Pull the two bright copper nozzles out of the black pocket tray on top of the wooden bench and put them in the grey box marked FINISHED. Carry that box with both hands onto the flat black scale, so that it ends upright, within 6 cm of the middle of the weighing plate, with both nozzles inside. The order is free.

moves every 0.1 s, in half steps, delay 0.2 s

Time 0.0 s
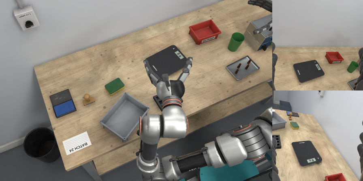C560 R633697462400507499496462592126t500425645i523574647m500574647r477574647e738761455 L528675380500507600597477502126t500576645i523426647m500426647r477426647e517751302

hold
B500502499
B500508498
B500516495
B500525493
B500533491
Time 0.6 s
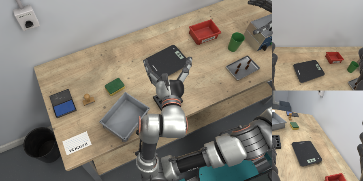C560 R631697460400507500497462592126t500425645i523574647m500574647r477574647e736761453 L525675380501507600597477501126t500576645i523426647m500426647r477426647e514751302

B499540489
B499546486
B499552485
B498558483
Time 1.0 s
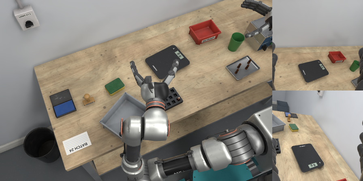C560 R619697454400507503500462592126t500425645i523574647m500574647r477574647e725761444 L510675377505507600597477497126t500576645i523426647m500426647r477426647e497751300

B497562482
B495565481
B494567481
B494569480
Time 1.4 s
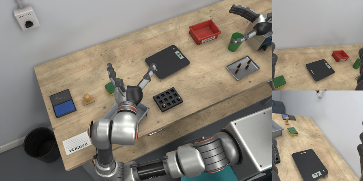C560 R603697445401507508505462592126t500425645i523574647m500574647r477574647e707761428 L490676374510507599597477492126t500576645i523426647m500426647r477426647e472751297

B493570480
B491569480
B490567480
B490565481
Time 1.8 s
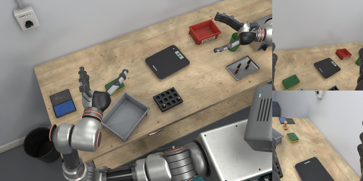C560 R580697432401507515511462592126t500425645i523574647m500574647r477574647e685761410 L463676369516507598596477486126t500576645i523426647m500426647r477426647e443751294

B490561482
B489557483
B489552484
B491546486
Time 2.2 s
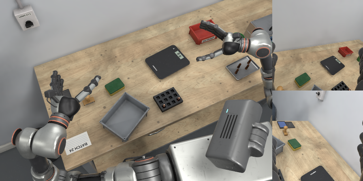C560 R565697422402507520516462591126t500425645i523574647m500574647r477574647e666761393 L445676365521507597595477481126t500576645i523426647m500426647r477426647e418751291

B491539489
B492532491
B494525492
B495517494
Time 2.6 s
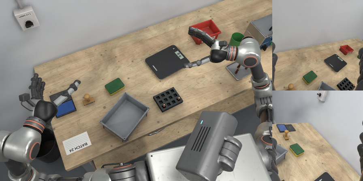C560 R552697414403507524519462590126t500425645i523574647m500574647r477574647e653761382 L430676362525507597594477477126t500576645i523426647m500426647r477426647e401751289

B498510497
hold
hold
hold
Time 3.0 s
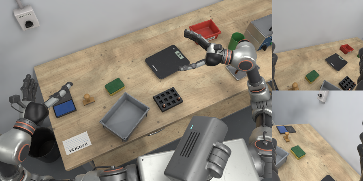C560 R550697413403507524520462590126t500425645i523574647m500574647r477574647e650761379 L427676361526507596594477476126t500576645i523426647m500426647r477426647e396751289

hold
hold
hold
hold
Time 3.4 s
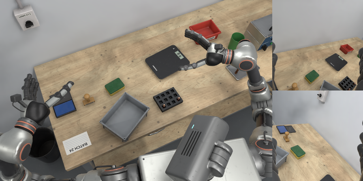C560 R550697413403507524520462590126t500425645i523574647m500574647r477574647e650761379 L427675361526507596594477476126t500576645i523426647m500426647r477426647e397751289

hold
hold
hold
Ri500502499r500502499
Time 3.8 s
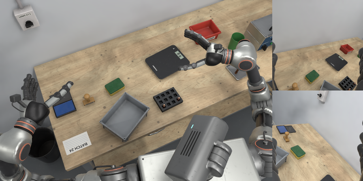C560 R550697413403507524520462590126t500425645i523574647m500574647r477574647e650761379 L427675361526507596594477476126t500576645i523426647m500426647r477426647e397751289

Ri500509496r500509496
Ri500514493r500514493
Ri500523487r500523487
Ri500516490r500516490
Ri500513491r500513491
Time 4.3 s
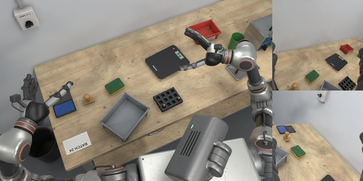C560 R550697413403507524520462590126t500425645i523587641m500574647r477587641e650761379 L427675361526507596594477476126t500576645i523426647m500426647r477426647e397751289

Ri500508493r500508493
hold
hold
R504520496496504496500t500505500i500502498m500495500r500502498
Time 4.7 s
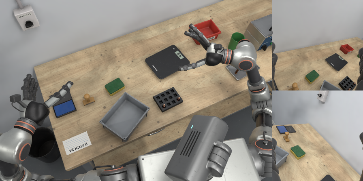C560 R550697413403507524520462590126t500424645i523600631m500574647r477600631e650761379 L427676361526507596594477476126t500576645i523426647m500426647r477426647e397751289

R508542490490508490500t500511500m500490500
R512562484484512486500t500512500m500489500
R515576482482516483500t500510499m500489499
R515584482481516481500t500508499m500489499
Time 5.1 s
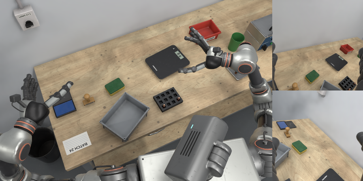C560 R552706411405515529523467591114t500433646i523602629m500565647r477602629e655762375 L427676361526507596594477476126t500576645i523426647m500426647r477426647e397751289

R515586482481516479500t500507500m500489500
R515586482481516479500t500506500m500488500
R515586482481516481500t500506500m500487500e525506473
R515586482483516481500t500507500m500488500e519510475
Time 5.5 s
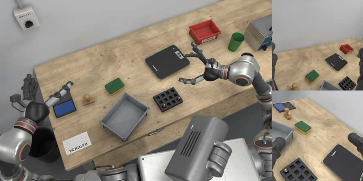C560 R555725407413532537531476592093t500441645i523602629m500552647r477602629e664763368 L427676361526507596594477476126t500576645i523426647m500426647r477426647e397751289

R515586482483516479500t500508500m500488500e517508478
R513586482483514481500t500509500m500488500
R512586484483514481500t500509500m500488500
R512588484483514481500t500509500m500488500
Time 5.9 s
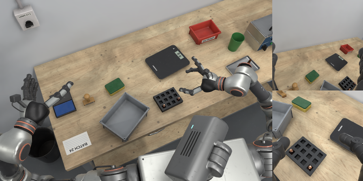C560 R558744403423548542539484591072t500449645i523602629m500538647r477602629e668765362 L427675361526507596594477476126t500576645i523426647m500426647r477426647e397751289

R512586486482514483500t500509500m500488500
R512586486484514484500t500509500m500494500
R510582486486512486500t500510500m500495500
R508564490488508490500t500511500m500496500
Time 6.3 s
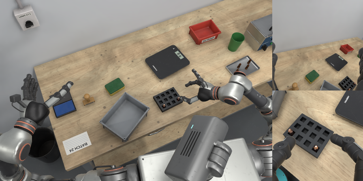C560 R561764400435563542547490588049t500458645i523602629m500525647r477602629e670768358 L427675361526507596594477476126t500576645i523426647m500426647r477426647e397751289

R506544494492506492500t500512500
R502522496496504494500t500512499
R500506498t500503499m500495499
Rt500510497i500498502m500484494r500498502
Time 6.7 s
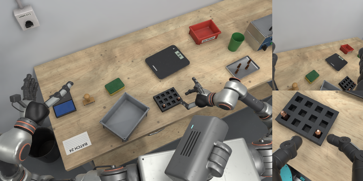C560 R563775399441569541551492586032t500471645i523602629m500521647r477602629e670770355 L427675361526507596594477476126t500576645i523426647m500426647r477426647e397751289

Rt500504500i500500501m500501500r500500501
R498502502m500504501
R492516508m500505502
R486528516t500502500m500504501
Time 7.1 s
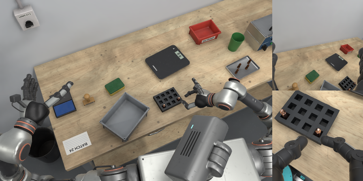C560 R562775399441569541551492586025t500476645i523602629m500518646r477602629e670770355 L427675361526507596594477476126t500576645i523426647m500426647r477426647e397751289

R481534517t500502500e480524493
R482534515
R486524512t500501500
R492516508t500502500m500498500
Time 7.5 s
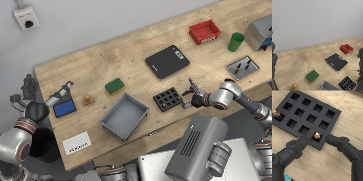C560 R559782402441569541551492586025t500477645i523602629m500520646r477602629e666775354 L427676361526507596594477476126t500576645i523426647m500426647r477426647e397751289

R494510504t500504500m500496500
R496506502
Rt500504500m500496500
Rt500504500m500496500
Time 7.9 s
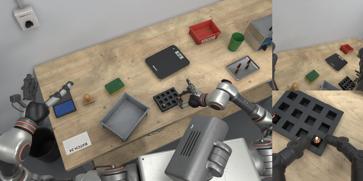C560 R557784403441569541551492586020t500480645i523602629m500518646r477602629e665776354 L427676361526507596594477476126t500576645i523426647m500426647r477426647e397751289

Rt500504500m500496500
Rt500504500m500496500
Rt500504500m500496500
Rt500504500m500496500
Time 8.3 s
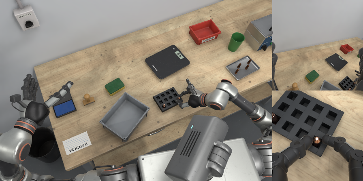C560 R557784403441569541551492586012t500484645i523602629m500513646r477602629e665776354 L427675361526507596594477476126t500576645i523426647m500426647r477426647e397751289

R500496500t500499500m500499500
R500480500t500503499i500499501m500495498r500499501
R500458502t500506497i500496504m500490495r500496504
R498432502t500508497i500494505m500488495r500494505
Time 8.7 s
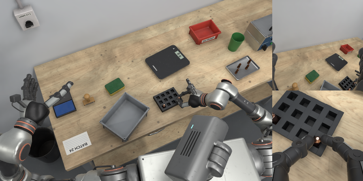C560 R557781403441569541551492586009t500485645i523602630m500512646r477602630e664775355 L427675361526507596594477476126t500576645i523426647m500426647r477426647e397751289

R492418498t500508497i500493505r500493505
R468422489498500500500t500508497i500494505r500494505
R439438480i500494505r500494505
R415464473498502498500i500493504r500493504e390504569
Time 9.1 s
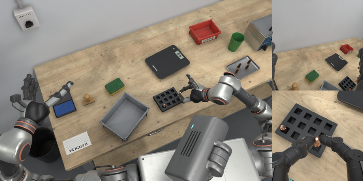C560 R555767402441569541551492586007t500486644i523595635m500511646r477595635e658771366 L428675361526507596594477476126t500576645i523426647m500426647r477426647e397751289

R403486467496502496500i500494504r500494504e378510556
R397496465496502496500i500496503r500496503e377506544
R397498465496502498500i500493504r500493504e379502534
R399498465496502498500i500495503r500495503e391484535
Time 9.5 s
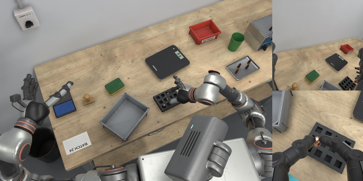C560 R531762395443572540552494585007t500486644i523589640m500511646r477589640e633772379 L427675361526507596594477477126t500576645i523426647m500426647r477426647e397751289

R399498465498502498500i500499501r500499501e407454543
R399500465498504498500i500498501r500498501e411444541
R399502465i500499500r500499500e409440535
R399502465496502498500i500500499r500500499e411434531
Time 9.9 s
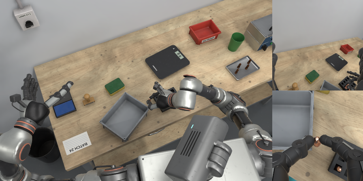C560 R512762388446574540554494584007t500486644i523586642m500511646r477586642e610764387 L427676361526507596594477477126t500576645i523426647m500426647r477426647e397751289

R399502467i500499500r500499500e406444515
R399502467496502498500i500497501r500497501e406450505
R403502467496502500500i500495503r500495503e408460493
R421502474496500500500e426476486
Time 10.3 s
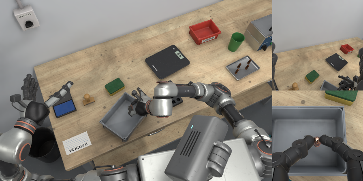C560 R487763380448576540556495583007t500486644i523582643m500511646r477582643e589751391 L427675361526507596594477477126t500576645i523426647m500426647r477426647e396751289

R445502480498500500500i500496502r500496502e450480489
R472502489i500499500r500499500e476486495
Re494494500
Ri500499500r500499500
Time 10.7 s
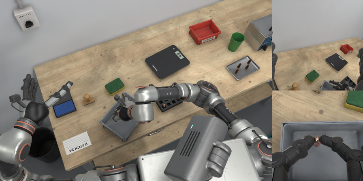C560 R476763376449577539556495583007t500486644i523578645m500511646r477578645e577746389 L427676361526507596594477476126t500576645i523426647m500426647r477426647e397751289

hold
R500504500
R498520502
R500540504498502500500
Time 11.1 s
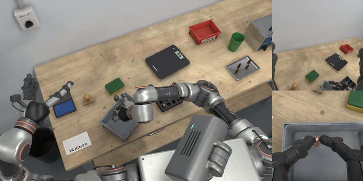C560 R477763376448576539556496583007t500486644i523578645m500511646r477578645e577746389 L427675361526507596594477476126t500576645i523426647m500426647r477426647e397751289

R500558502
R500566500
R500560500
R500548500
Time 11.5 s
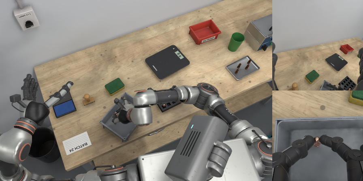C560 R476775376449577539557496582007t500486644i523577645m500511646r477577645e579752388 L427676361526507596594477476126t500576645i523426647m500426647r477426647e397751289

R500532500e506522490
R500520500t500506498m500492497
R500512500t500502499m500497499
R500508500t500499500m500501500
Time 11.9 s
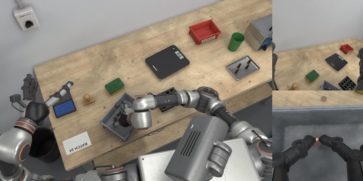C560 R476783376449577539557496582007t500486644i523577645m500511646r477577645e581756386 L427675361526507596594477476126t500576645i523426647m500426647r477426647e397751289

Rt500498500m500501500
Rt500498500m500502500
Rt500497500m500502500
Rt500494500i500505498m500506500r500505498
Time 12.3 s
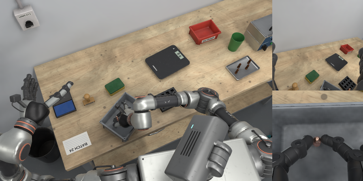C560 R476784376449577539557496582012t500484645i523577645m500513646r477577645e581757386 L427676361526507596594477476126t500576645i523426647m500426647r477426647e397751289

Ri500513493m500507500r500513493
Ri500514492r500514492
Rt500497500i500516490m500504500r500516490
R500496500i500513491r500513491
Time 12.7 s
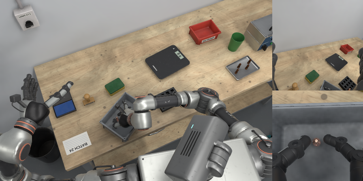C560 R476784376449577539557496582023t500479645i523589639m500519646r477589639e581757386 L427675361526507596594477476126t500576645i523426647m500426647r477426647e397751289

R500474500i500510493r500510493
R500448500i500507495r500507495
R500422500
R506412500
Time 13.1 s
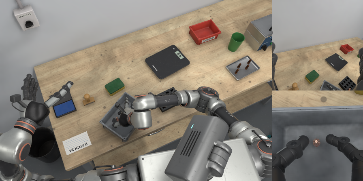C560 R476778376449577539557496582026t500477645i523601631m500521646r477601631e580754387 L427675361526507596594477476126t500576645i523426647m500426647r477426647e397751289

R536428505502500500500i500502498r500502498e513470518
R566454512504500502500i500502498e551490524
R587482519504498502500e579504524
R599500519504496502500e597512519
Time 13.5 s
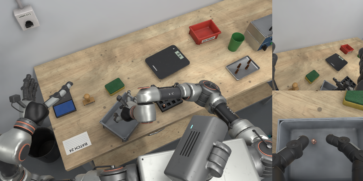C560 R484763377448576540557496582026t500477645i523601631m500521646r477601631e584747391 L427676361526507596594477476126t500576645i523426647m500426647r477426647e397751289

R601508519504496502500
R600514517504498502500i500503497
R600518517502498502500
R600518517502496502500
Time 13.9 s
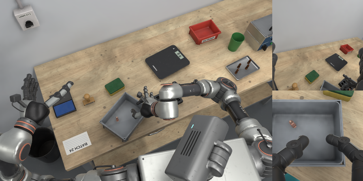C560 R505764381445573541555494584026t500477645i523601631m500521646r477601631e606750394 L427676361526507596594477476126t500576645i523426647m500426647r477426647e397751289

R599522519504496502500
R597526519e629514470
R596530517502498502500
R590532515504498502500
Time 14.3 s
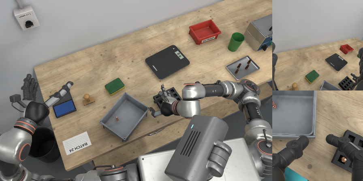C560 R530769386443571541552493585026t500477645i523601631m500521646r477601631e634752390 L427676361526507596594477476126t500576645i523426647m500426647r477426647e397751289

R572528512504498500500
R550522509502498500500
R524512505
R506504502
